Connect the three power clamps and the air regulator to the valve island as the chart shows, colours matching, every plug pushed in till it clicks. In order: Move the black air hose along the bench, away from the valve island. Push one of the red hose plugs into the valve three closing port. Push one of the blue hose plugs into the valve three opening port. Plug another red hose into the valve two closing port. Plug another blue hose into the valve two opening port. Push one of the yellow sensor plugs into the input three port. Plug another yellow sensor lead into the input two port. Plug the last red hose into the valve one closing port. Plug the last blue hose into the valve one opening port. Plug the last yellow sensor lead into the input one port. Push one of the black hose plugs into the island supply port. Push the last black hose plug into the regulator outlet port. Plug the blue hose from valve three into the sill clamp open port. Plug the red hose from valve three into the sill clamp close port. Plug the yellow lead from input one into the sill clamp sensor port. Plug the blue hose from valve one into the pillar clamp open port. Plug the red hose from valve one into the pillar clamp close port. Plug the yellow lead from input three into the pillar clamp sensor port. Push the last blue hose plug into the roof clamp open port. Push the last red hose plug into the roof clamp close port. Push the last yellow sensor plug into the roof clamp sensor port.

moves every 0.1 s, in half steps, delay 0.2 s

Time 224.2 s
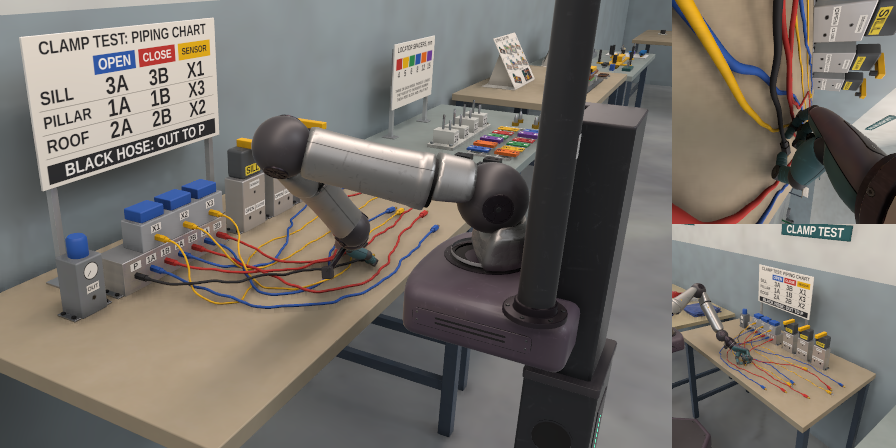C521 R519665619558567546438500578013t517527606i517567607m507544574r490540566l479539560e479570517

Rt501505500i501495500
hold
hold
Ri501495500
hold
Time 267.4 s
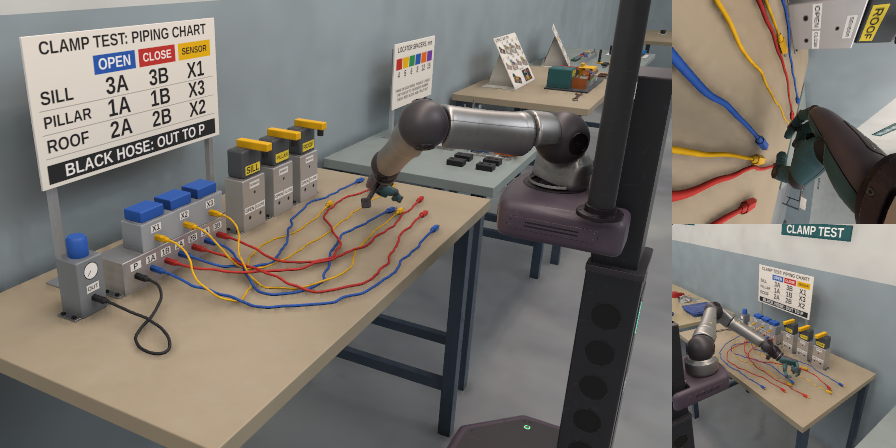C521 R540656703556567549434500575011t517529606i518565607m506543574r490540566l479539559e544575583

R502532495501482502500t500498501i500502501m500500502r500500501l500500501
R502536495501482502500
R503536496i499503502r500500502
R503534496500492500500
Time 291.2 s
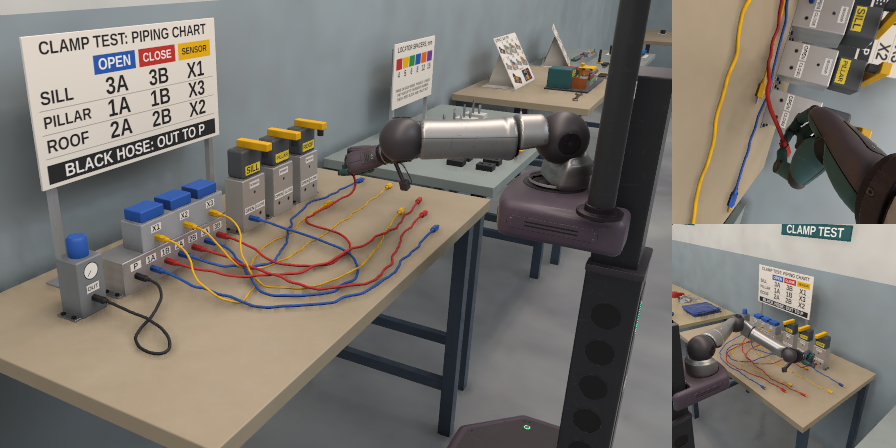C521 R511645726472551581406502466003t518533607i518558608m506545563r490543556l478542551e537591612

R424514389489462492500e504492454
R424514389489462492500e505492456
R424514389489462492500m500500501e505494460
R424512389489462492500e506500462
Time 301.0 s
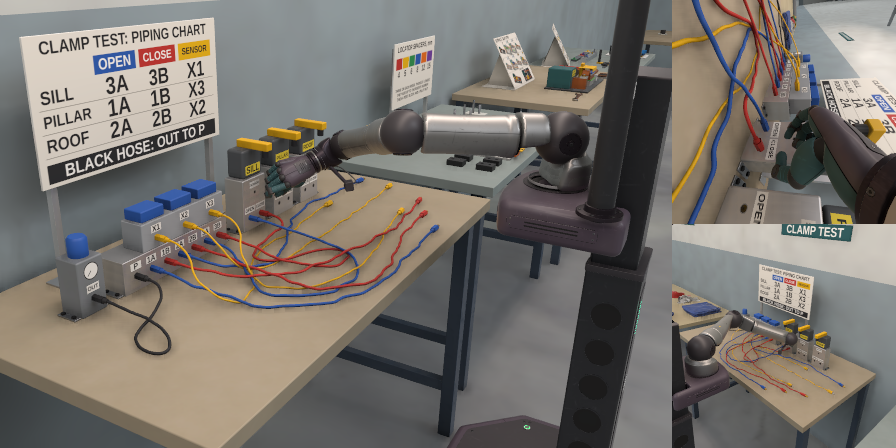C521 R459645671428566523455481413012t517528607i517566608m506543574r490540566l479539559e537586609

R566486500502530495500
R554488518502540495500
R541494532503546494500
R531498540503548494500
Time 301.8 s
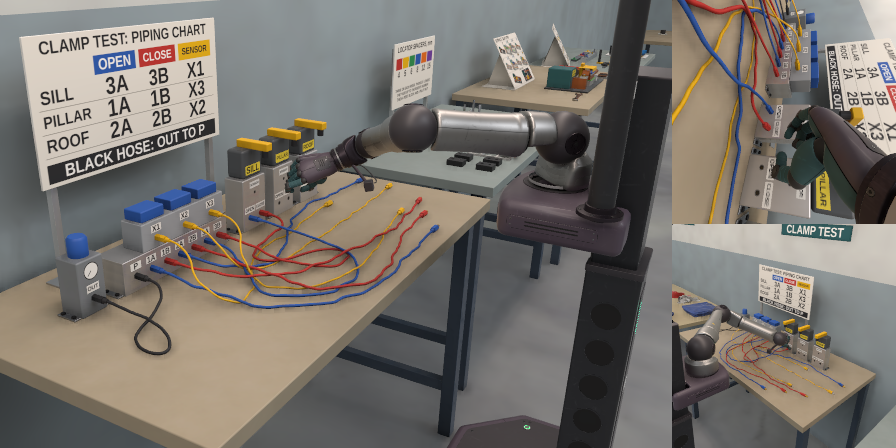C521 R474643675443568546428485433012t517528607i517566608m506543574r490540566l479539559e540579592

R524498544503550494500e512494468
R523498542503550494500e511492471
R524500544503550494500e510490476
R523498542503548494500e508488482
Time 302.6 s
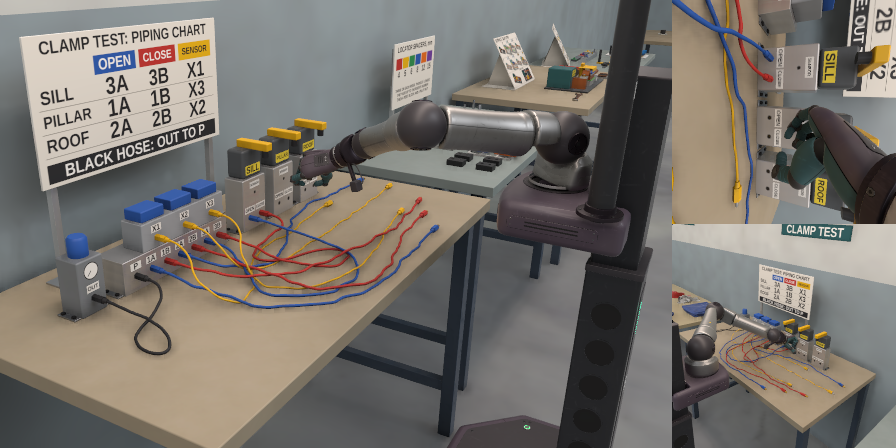C521 R483643691484570570402494484012t517528607i517566608m506543574r490540566l479539559e543576584

R524498544503548494500
R525502545503548494500
R527508549503546494500
R531528556503540494500
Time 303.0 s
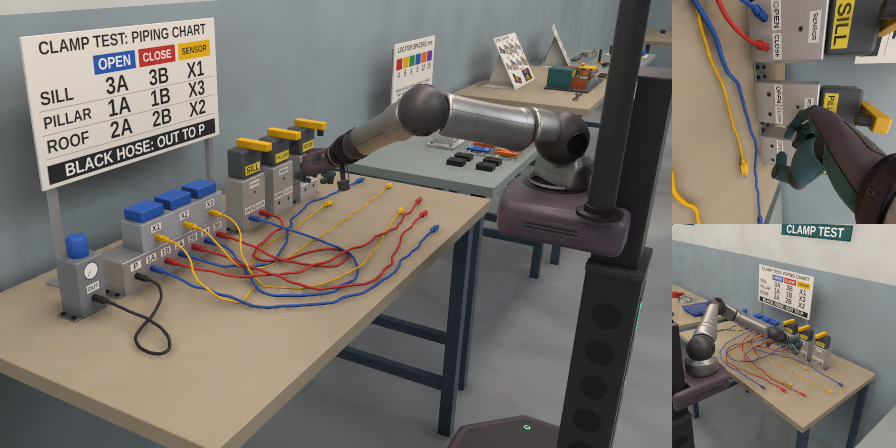C521 R488643698506569572401497511012t517528607i517566608m506543574r490540566l479539559e544569587

R533546559503530496500
R531556556
R525556545
R520542532
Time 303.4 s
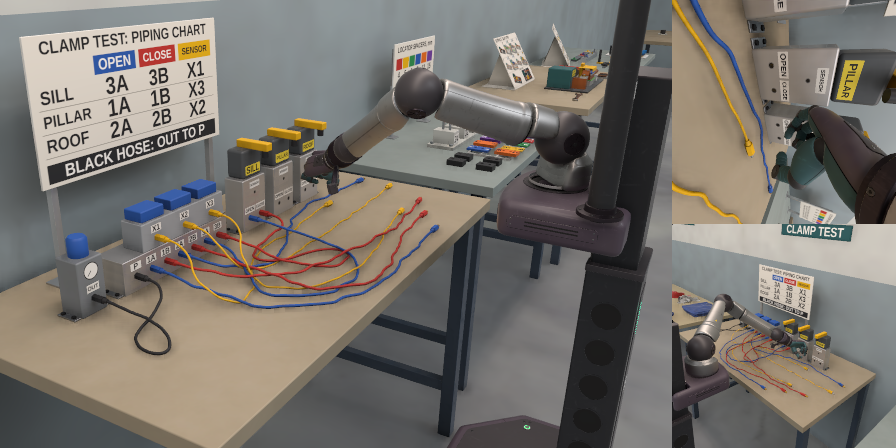C521 R493648707524567570405500532012t517528607i517566608m506543574r490540566l479539559e542562598

R514530522500500500500
hold
hold
hold
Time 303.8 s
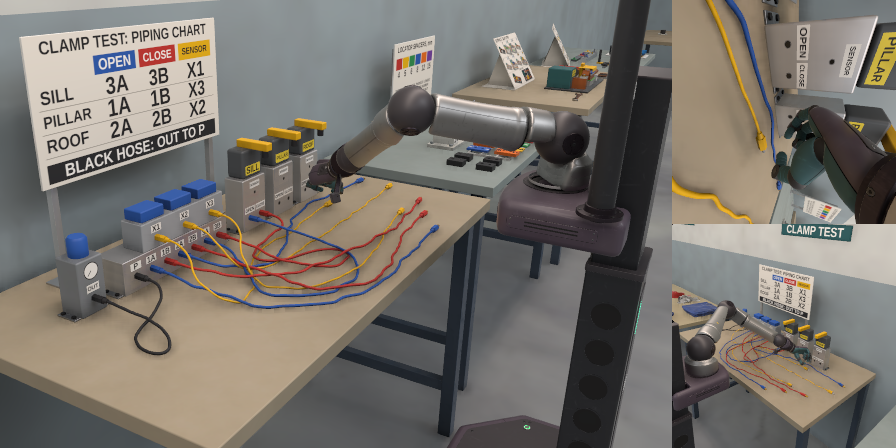C521 R496655713525567570406500534012t517528607i517566608m506543574r490540566l479539559e539572600

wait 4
R503502501500504500500
R503504501500508500500
R501512502500514500500
R499516503500520500500
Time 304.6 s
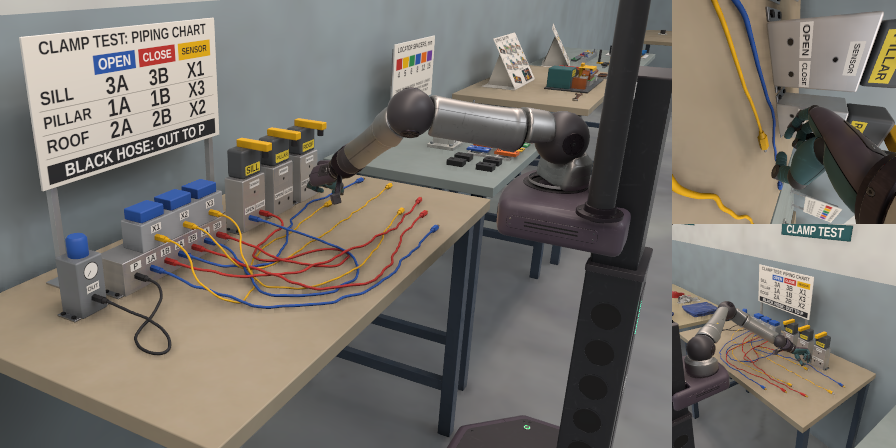C521 R496656713525567570406500534012t517528607i517566608m506543574r490540566l479539559e539573600

R497522502500526500500e500478548
R498524501501528502500e499486547
R500530500501524502500e496502539
R500534500500516500500e493522524
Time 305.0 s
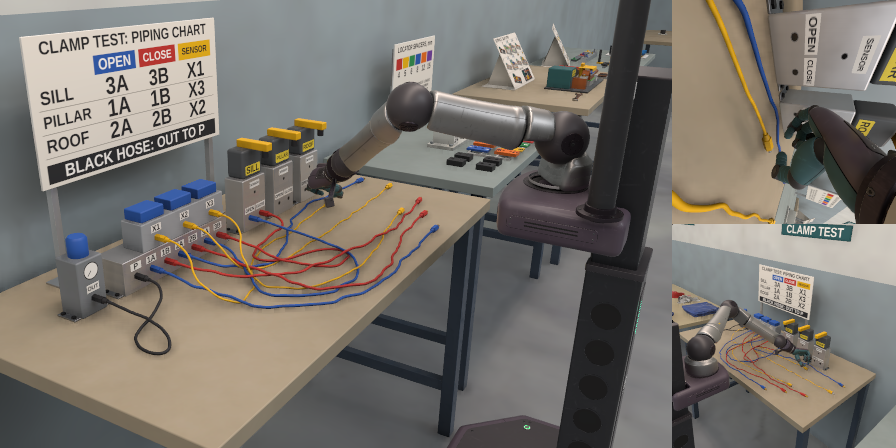C521 R496659713532567567410500543012t517528607i517566608m506543574r490540566l479539559e539570605

R502534499500508500500e494524515
R503526501e495522507
R503516501e497514504
Re498510501
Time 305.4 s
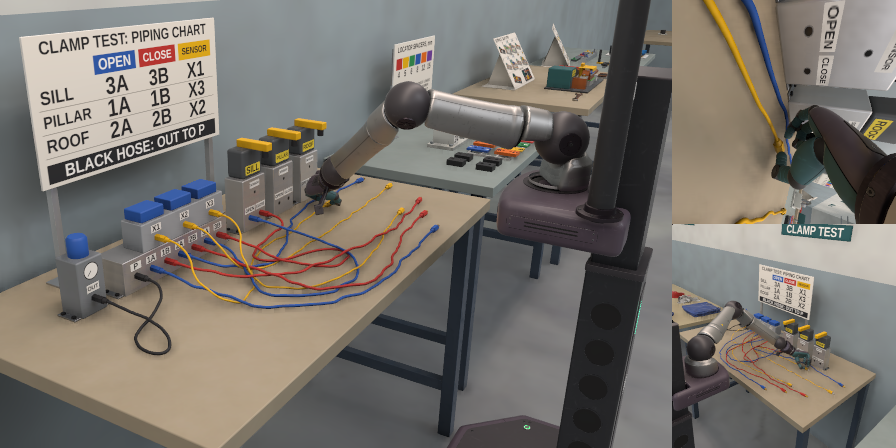C521 R496663713539567563415500553012t517528607i517566608m506543574r490540566l479539559e538572610

hold
Rt501500500
hold
hold
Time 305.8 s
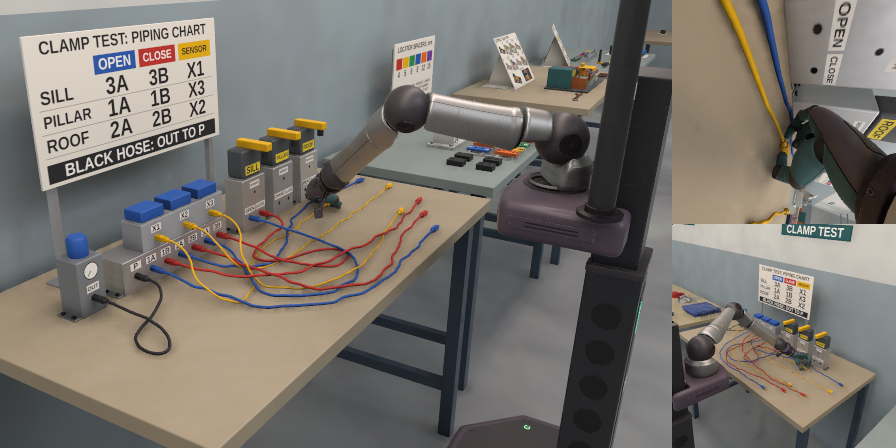C521 R496665713540567563415500553012t516528606i517566608m506543574r490540566l479539559e538573610

Rt501505500i500495500
hold
Ri501495500
Ri501495500
Ri501495500
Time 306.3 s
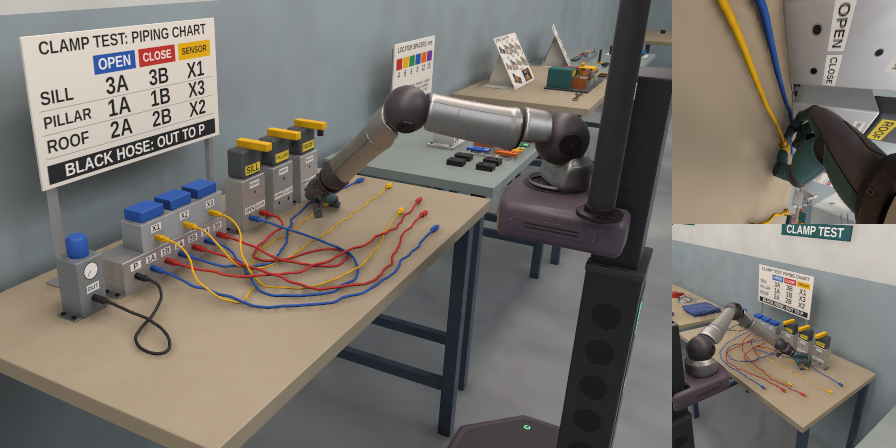C521 R496665713539567563415500553008t517531606i518564608m506543574r490540566l479539559e538573610

Rt501498500i501495500
Rt501501498i501497498
Rt502510495i502490494m500500497r500500498l500501498
Rt502517491i503485490r500500497l500500497
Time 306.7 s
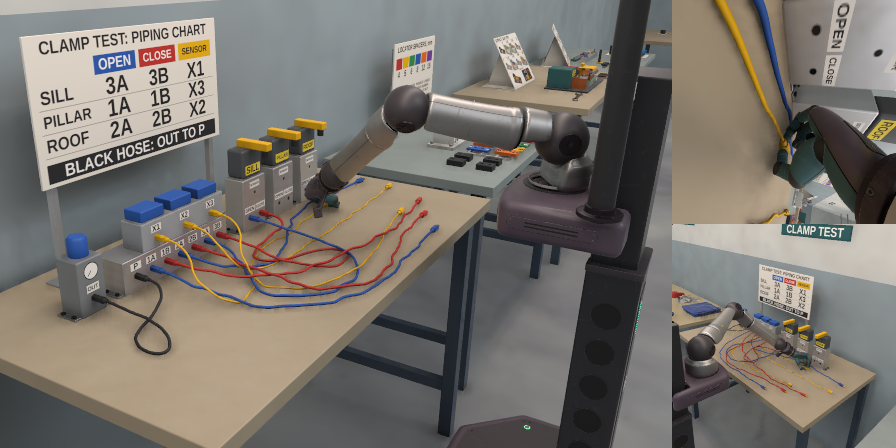C521 R495665713539567563415499553005t517532606i518561608m506543574r490540566l479539559e538573610

Rt502518491i503484491m500500497r500500497l501500497
Rt502518491i503483491m500500497r500500497l501501498
Rm500500497r500500497l501501498
Rt502518490m500500497r500500497l500500498
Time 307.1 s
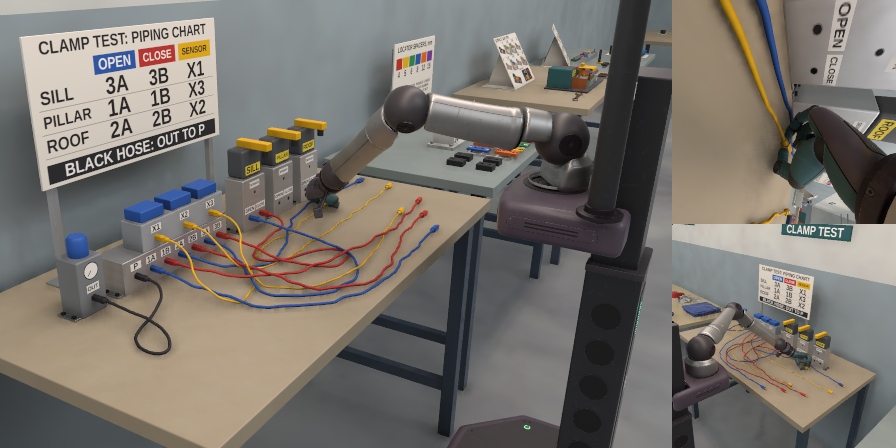C521 R496665713539567563415500553003t517534605i519559606m507543571r490540563l479539557e538573610

Ri503483489m500500497r500500497l500500498
hold
Rm500500497r500501497l500501498
hold
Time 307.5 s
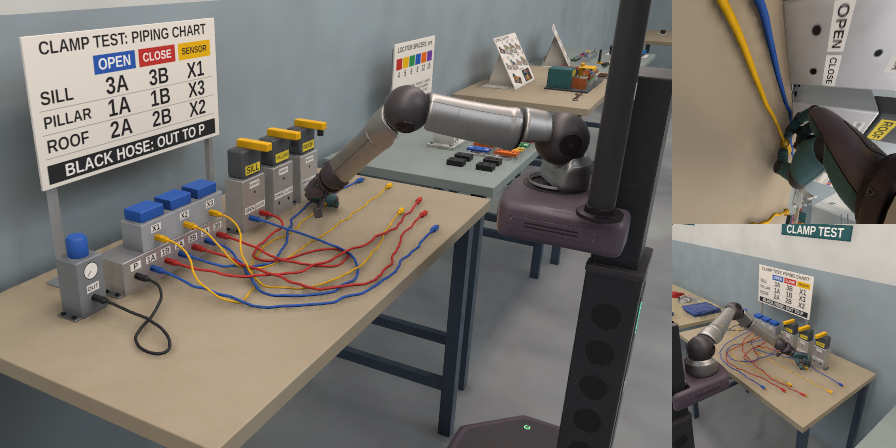C521 R495665713539567563415500553002t517534606i519559607m507543567r490540559l479540554e538573610

R504506500i502484490m500501498l500501498e497518490
Re497526479
Rt502516491i502484491m500501498r499501499l500501499e496536472
Re498536471
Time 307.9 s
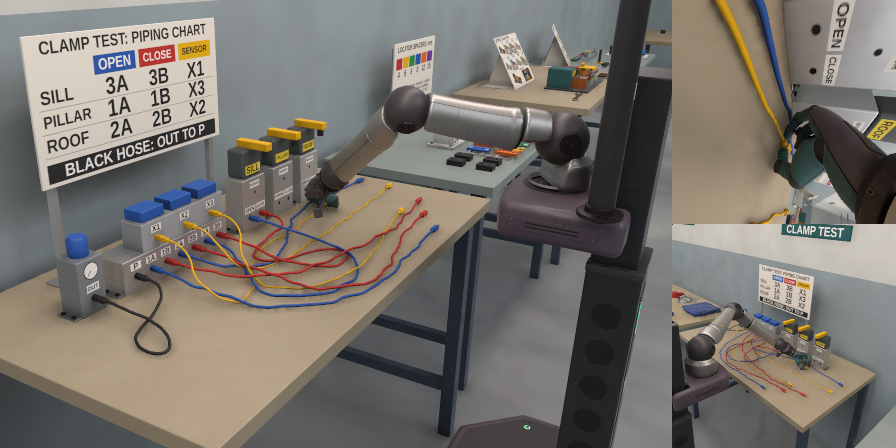C521 R496665713539567563415499553002t517534606i519559607m507544564r490541557l479541552e538573610

Ri502485491m500501499r500502499e498540471
Re499540473
Re499538478
Re500536479
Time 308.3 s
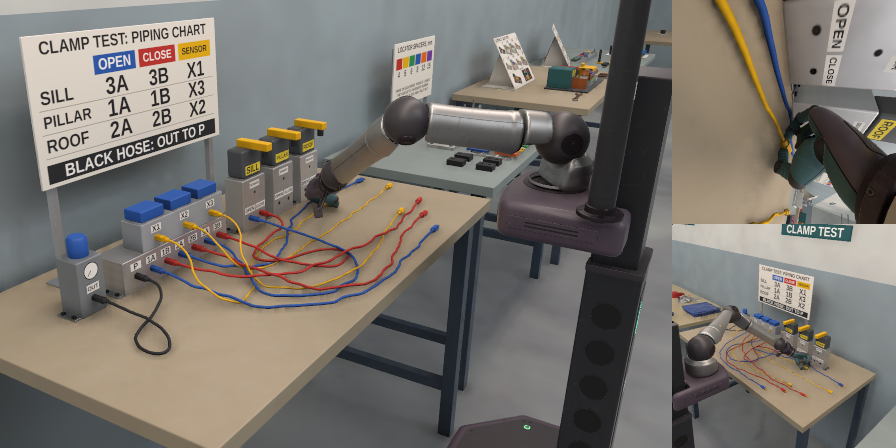C521 R495665713539567563415500553003t517534606i518559607m507545562r490542556l478542551e538578605

Re500540479
Re502538478
Re502542478
hold
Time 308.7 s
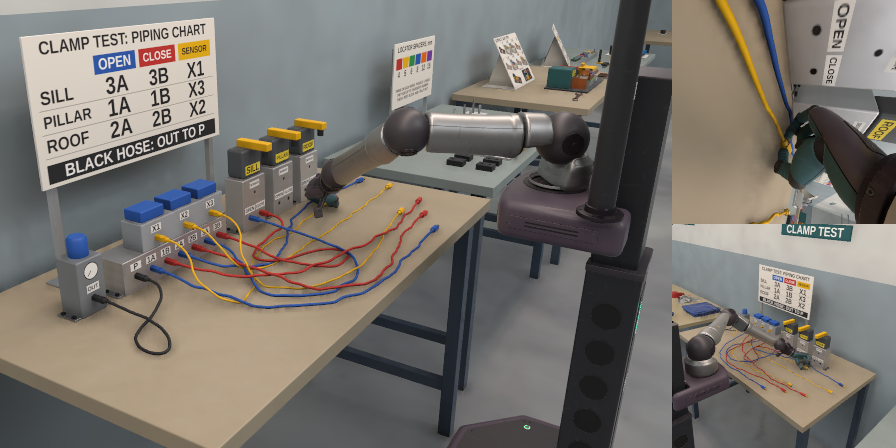C521 R495665713539567563415500553003t517534606i518559607m507545563r490543556l478542551e538583602

hold
R505496502
R504486500502500499500
R504464500503498498500e505502476
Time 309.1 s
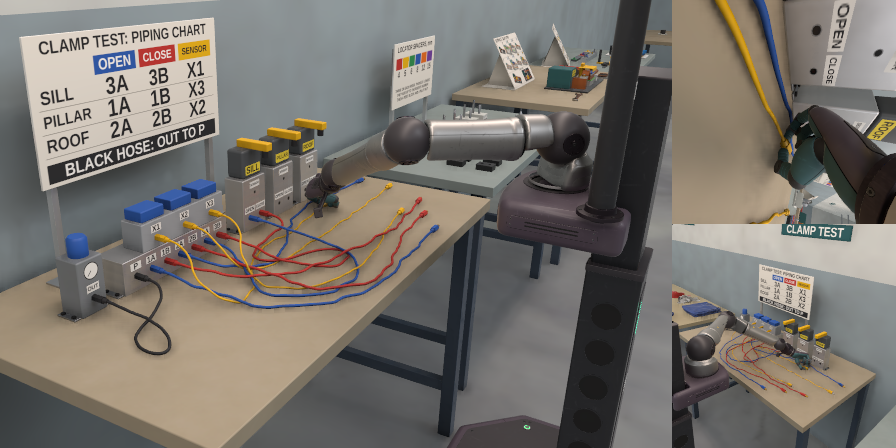C521 R495665713539567563415500553003t517534606i518559607m507545563r490543556l478542551e538588599

R503440496506494499500t502514492i503486492
R502428487508484502500t502510495i502491495
R502430478511474508500t501506496i501494497
R502442471511464512500
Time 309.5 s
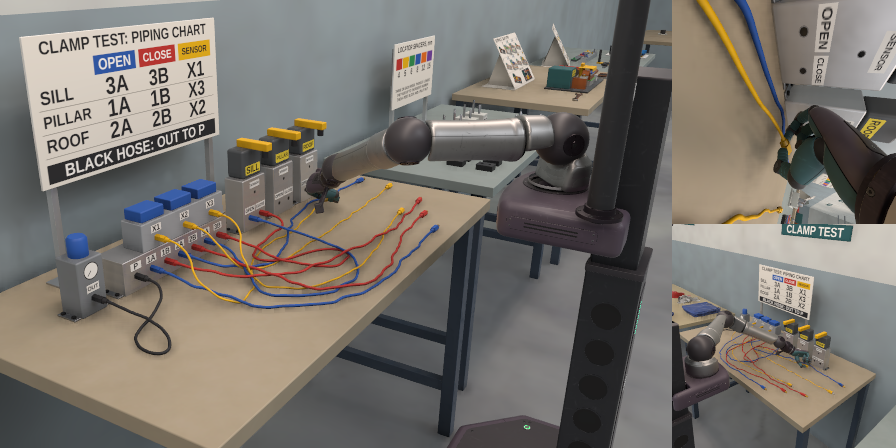C521 R496660713539565565414499552003t518534606i518559608m507545563r490543556l478542551e538587597

R502456467512458514500
R504462466512456514500
R503468464512456514500
R503468464512456514500
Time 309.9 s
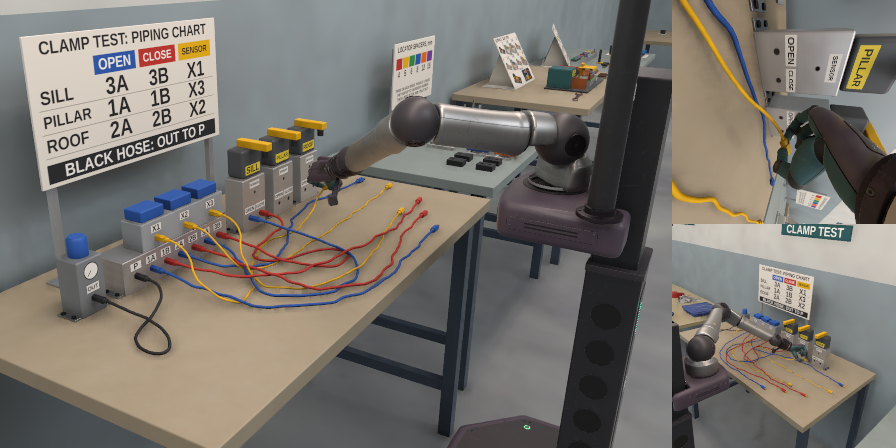C521 R495651709524563574407492536003t518534606i518559608m507545563r490543556l478542551e541576592

R502468462512456514500t500507496i501493496
R503468464512456514500t501509495i502491495
R503468464512456514500t501511494i502490494
R503470464512454514500t501513493i502488493
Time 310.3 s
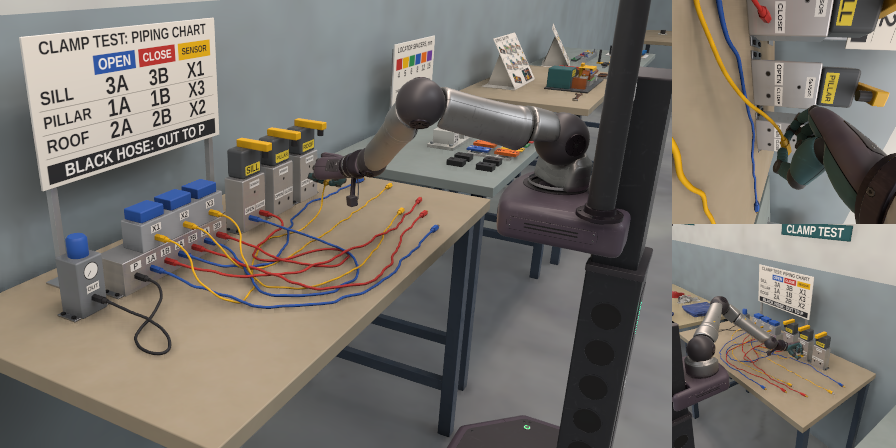C521 R494645703496557582402482508003t518534606i518559607m507545563r490543556l478542551e543566592

R503470464512454514500t501514492i503487492
R500470463511454515500t501516491i503486492
R494472460508454514500
R484478454502454512500t501517490i503484491
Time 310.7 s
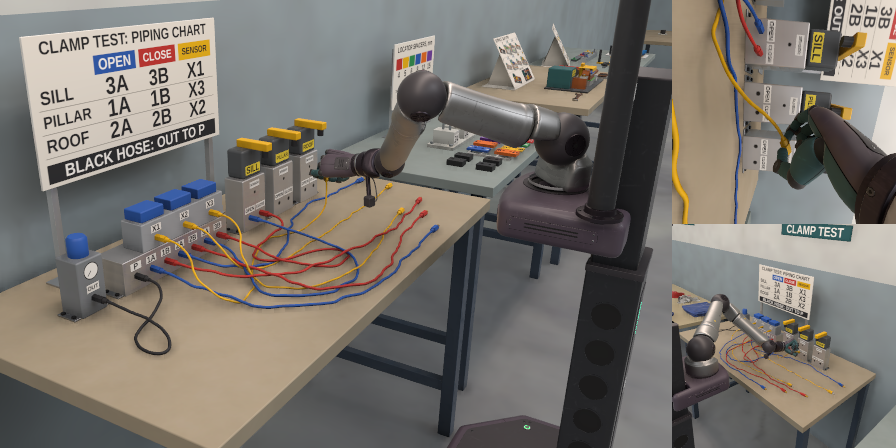C521 R493640696471550582405475482003t518534606i518559607m507545563r490543556l478542551e543563593

R471484448497454511500
R458490441491454509500
R452494438488454507500
R448496435486452508500e491508525
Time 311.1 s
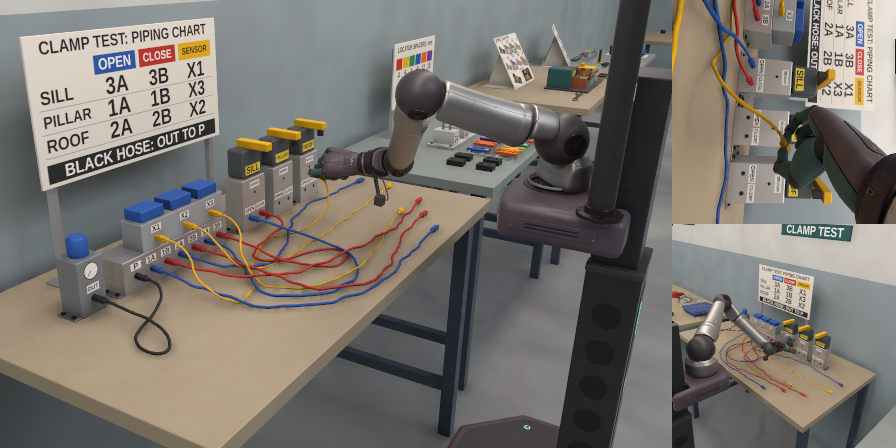C521 R490636689451546574413470460003t518534606i520559608m507545563r490543556l478542551e543563596

R448498435485452506500e490510524
R447498433485454506500e490516526
R445500434485454506500e490518531
R443502438484454504500t502513493i501487492e490522531
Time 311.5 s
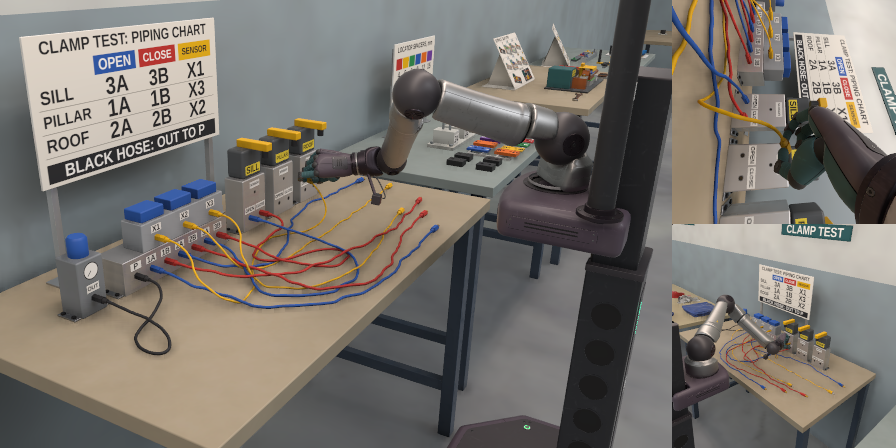C521 R479636677430549552430463439003t517534606i520559608m507545563r490543556l478542551e542563600

R441506444484454500500t502511495i501489494
R439514456483460494500t502509496i500491495
R440522470482464489500t502510495i499490494
R445524483483472486500
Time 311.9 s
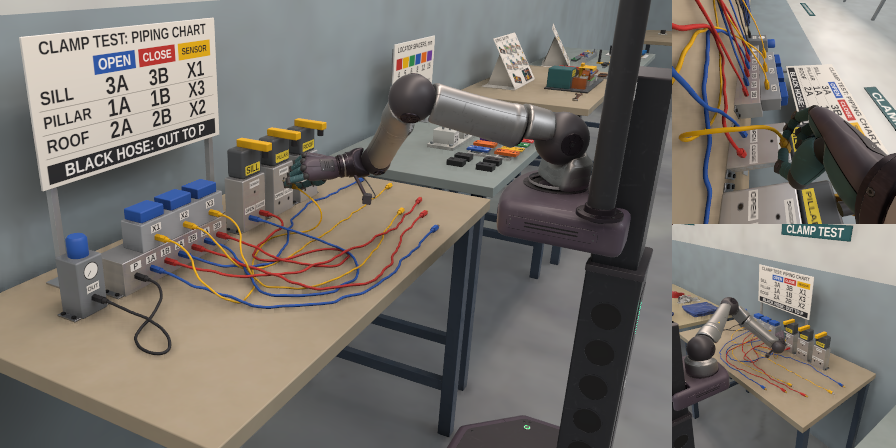C521 R470636667420551531445457428003t517534606i521558608m507545563r490543556l478542551e540566605

R454524491488478486500
R468518495491486489500t501513494i502489494
R478512498493492492500t501512494
R490506499495496496500t501508496i502493496
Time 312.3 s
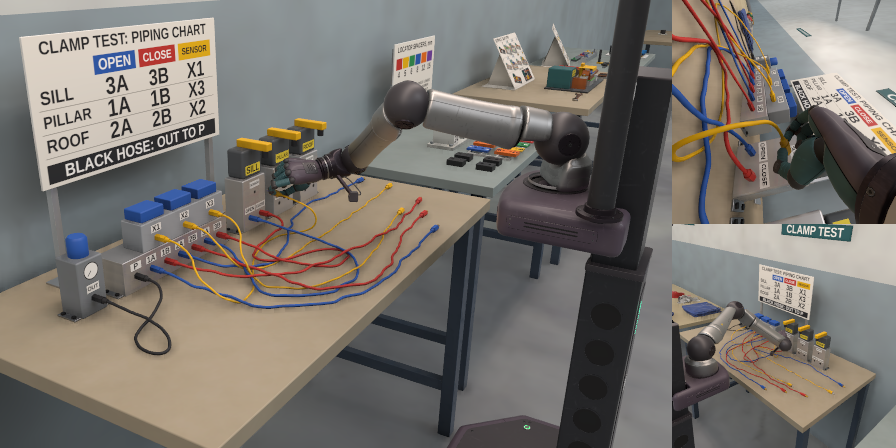C521 R460641662420558512455454424003t518534606i518558608m507545563r490543556l478542551e538571612

hold
R501500502
hold
hold
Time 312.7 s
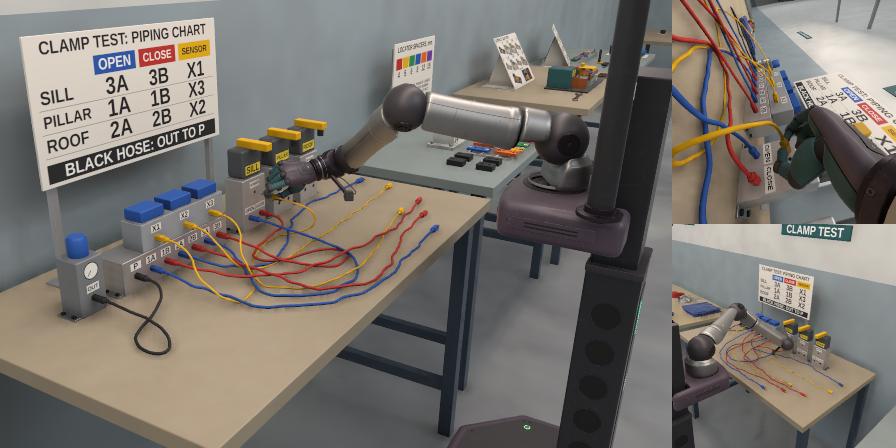C521 R457643661421562507456453423003t518534606i519558608m507545563r490543556l478542551e538573615

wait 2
R499496503499500498500
R495494507
R488492511498500497500
R484492513498498497500
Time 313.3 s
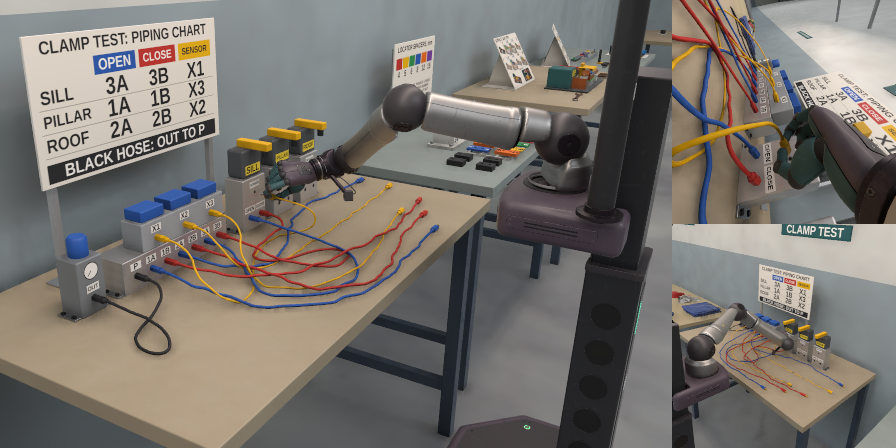C521 R457643661422562507456453423003t518534606i519558608m507545563r490543556l478542551e538574615

R484496513
R485496511
R488498511
R490498508
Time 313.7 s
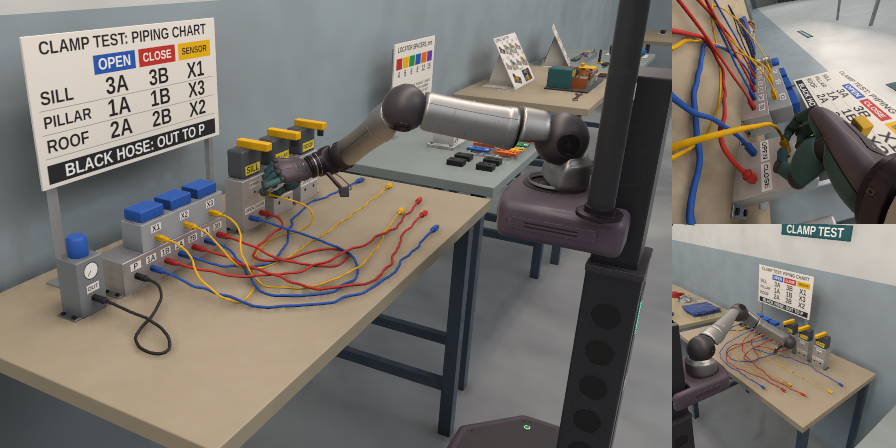C521 R454642663423563505456453423003t518534606i519558608m507545563r490543556l478542551e538574617

R492498507
R494498506
hold
Rt501510495i501491495
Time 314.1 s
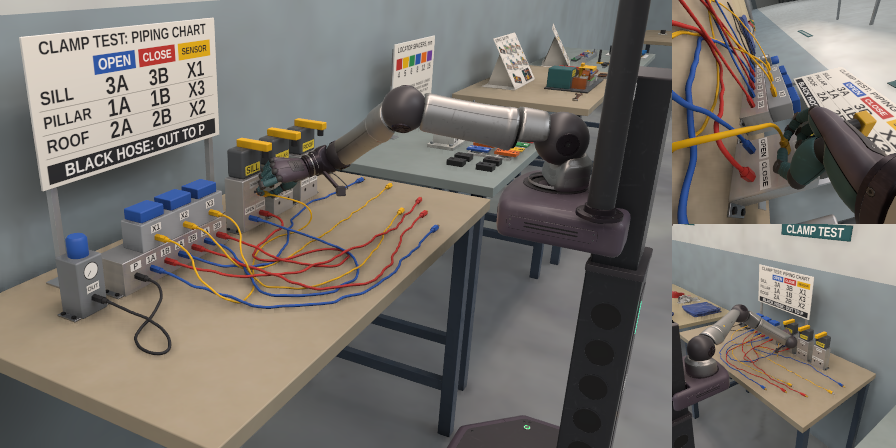C521 R452642664423563505456453423003t518534606i519558608m507545563r490543556l478542551e538575619

R499498503500502500500t501511494i501490494
Rt501513493i501488493
Rt501515492i501487492
Rt501516491i503485491
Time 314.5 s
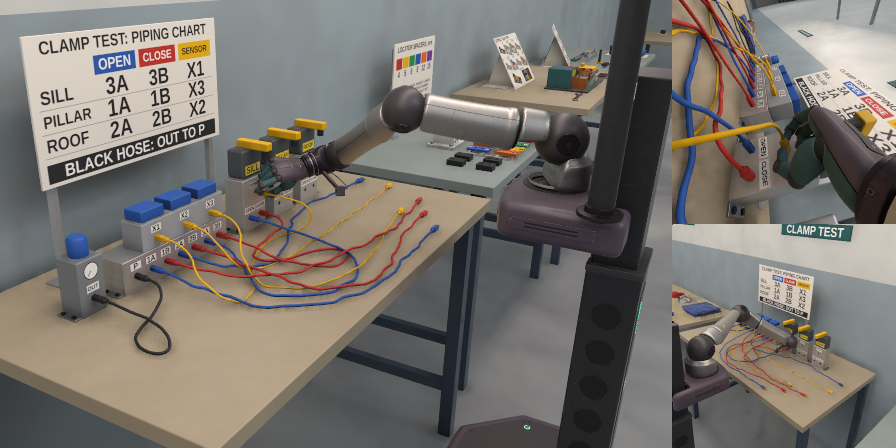C521 R452642664423563505456453423003t519534606i520558608m507545563r490543556l478542551e538575619

Rt501517491i501484491
hold
Ri501484490
hold
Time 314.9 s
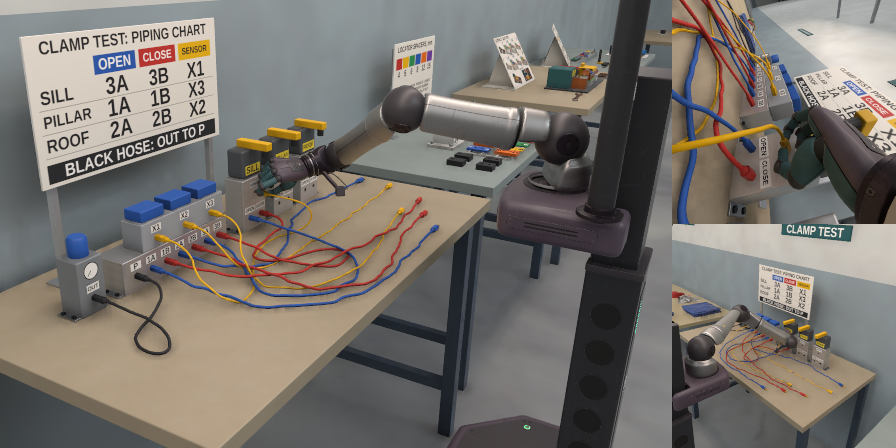C521 R452642665423564506455453424003t517534606i521558608m507545563r490543556l478542551e538575619

hold
R497496504t504522487i504480486
R494494506499500503500t504523485i504479485
R493496508496502505500
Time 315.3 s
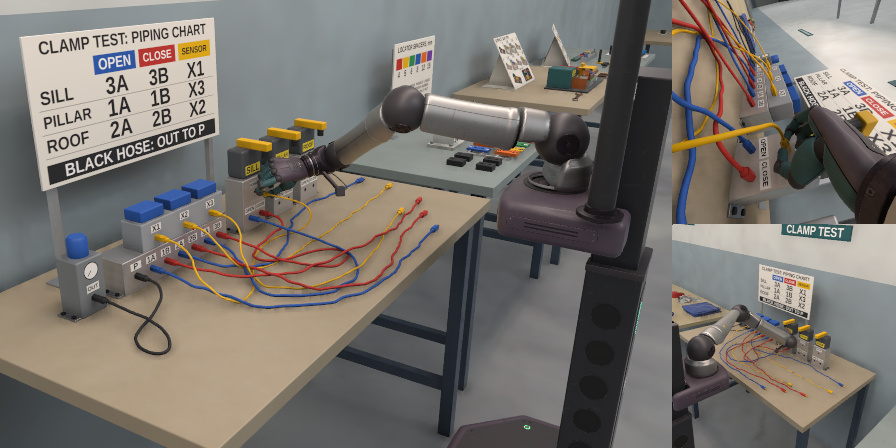C521 R452642664423564506456453424003t518534606i519558608m507545563r490543556l478542551e538575619

R492496511493502508500
R492498514491504509500
R491498517491504512500
R491498517489504513500
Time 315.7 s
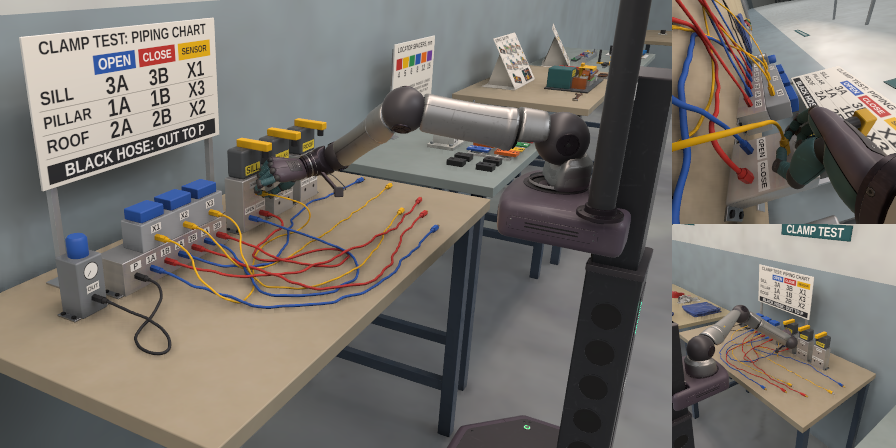C521 R451642664421562505457450425003t520534607i519558608m507545563r490543556l478542551e538576620

R491498517489506513500
R493500516489506513500
R493502516489506513500
R492504514490504510500
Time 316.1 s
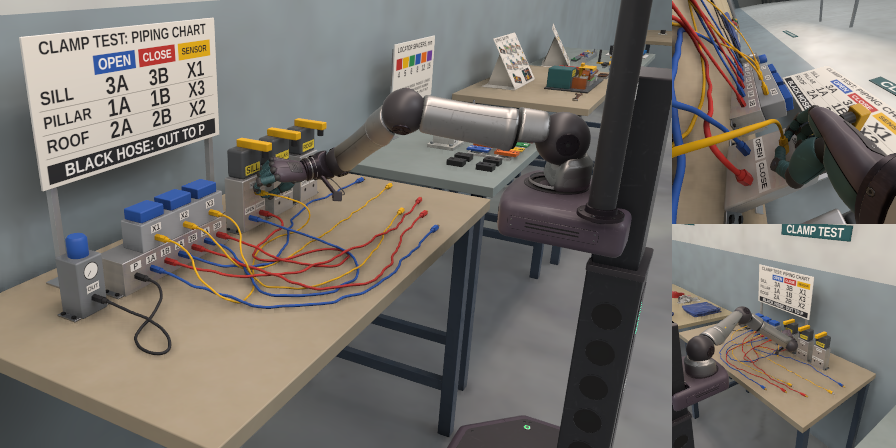C521 R450642665418557502459444428003t522534606i519558608m507545563r490543556l478542551e538577623

R491504512490504510500t497522486
R493504513
R500504512
R501506513
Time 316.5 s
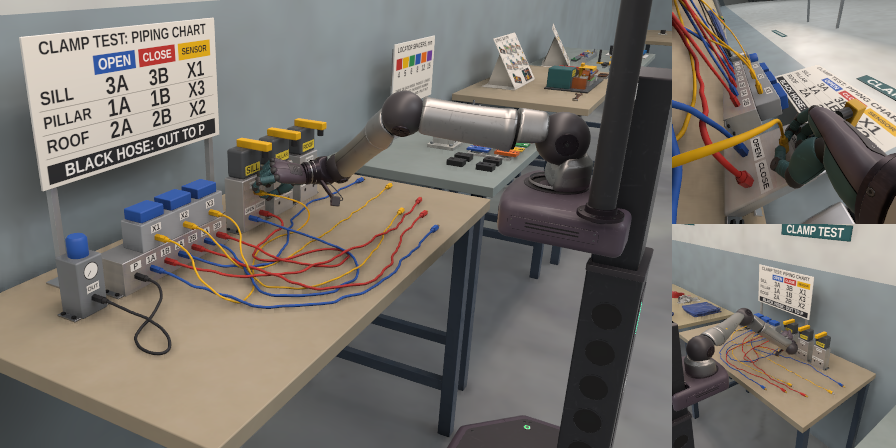C521 R449642666414551501462437433002t522535606i519559608m507545563r490543556l478542551e538579626

R501508513
hold
Ri505478484
hold
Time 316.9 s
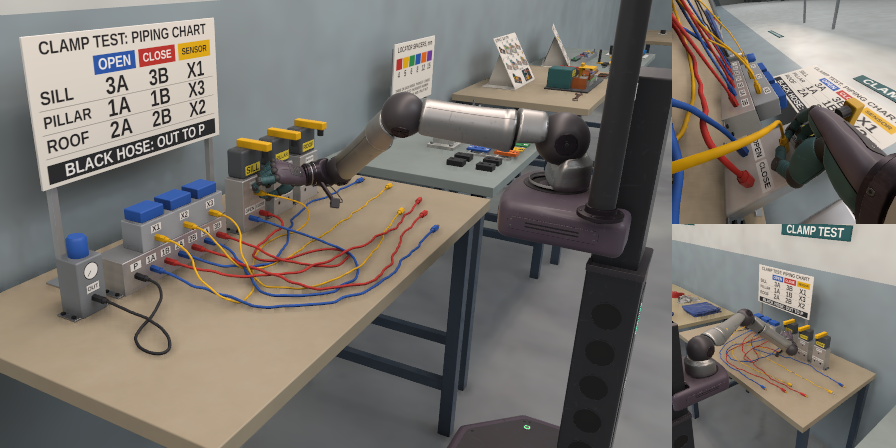C521 R449642666413550500462436433002t522535606i518559608m507545563r490543556l478542551e538580627

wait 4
R500502509t498511494i503487493
R501502506500502500500t500499500i500499500
R501500502500500500500t500497500i499502500e498506497
R502498499t500495501i497504500e499504494
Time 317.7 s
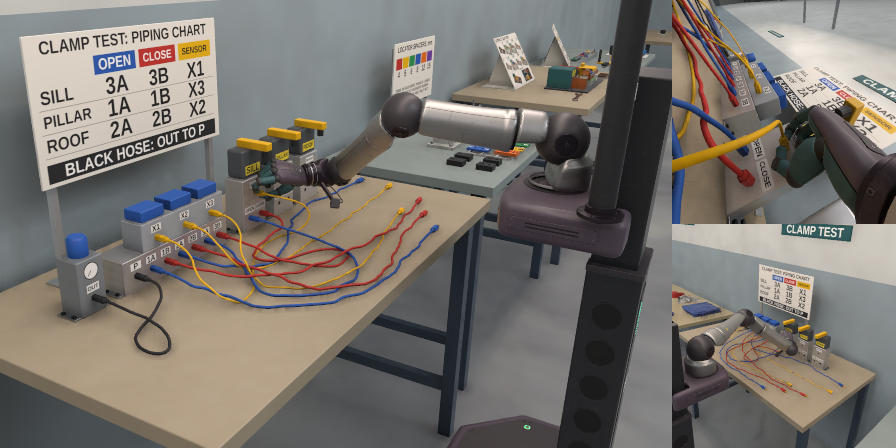C521 R449642666413550501462436434002t521536606i520560608m507545563r490543556l478542551e538580627

R503496498t499494501i499505499m500499503r500499502l500499501e498504497
R505494497t498496500i499504499m500499506r500497504l501497503
R507490501t497498500i499502499r500498507l500499504
R511486503i500499500m500500506r500499504l500499503
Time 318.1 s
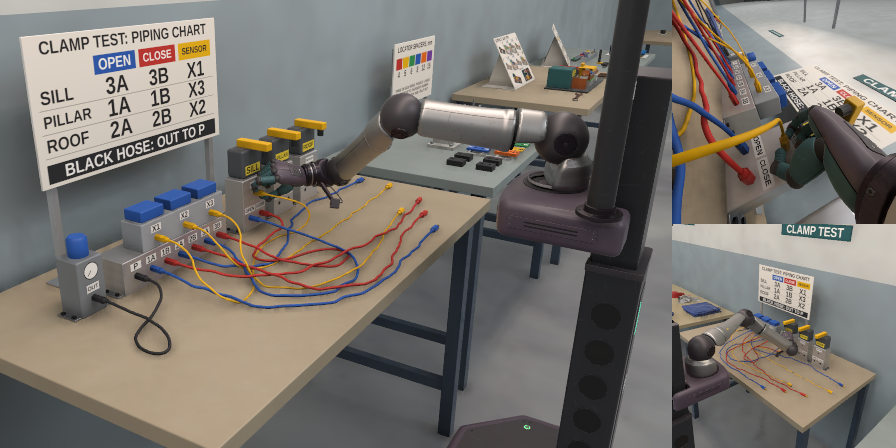C521 R449642667414550501462436434010t521530606i518565608m507545564r490542557l478541551e538580626

R519478510i500499500m500500505l500501504
R527470515m500499505r500500502l501499504
R530466517t499500500l501499504
R529466518r500500502
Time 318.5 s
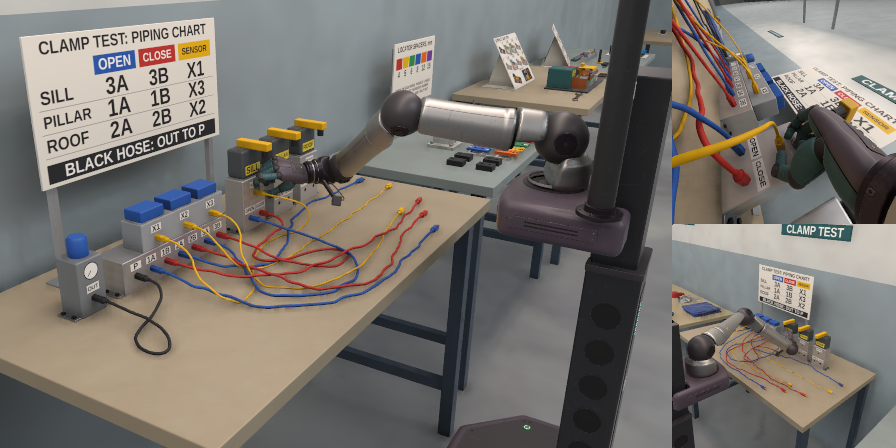C521 R450640667413550501462436433011t518529606i517565608m507544572r490540562l478540556e538579626

R524474514r500500502l500500501
R517480509
R510488506r500500502
hold
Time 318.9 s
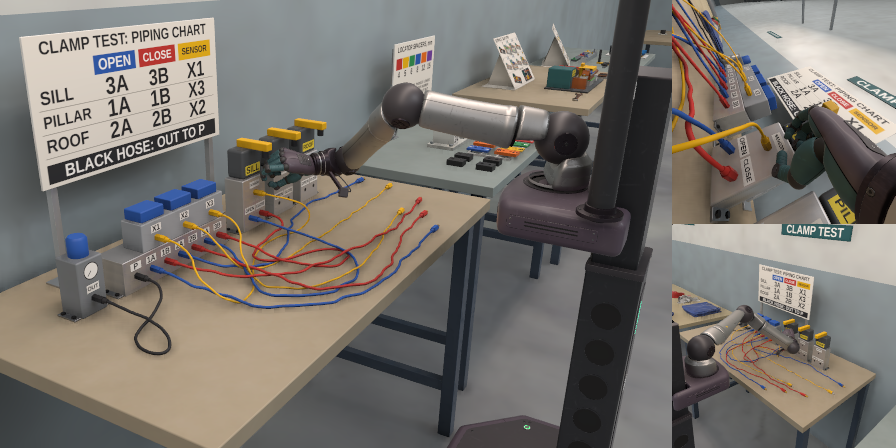C521 R454635669413550501462436433010t517529606i517565608m507543574r491540564l479539559e538575626

hold
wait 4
R511498496t500498500i500501500
R523496492
R543494483
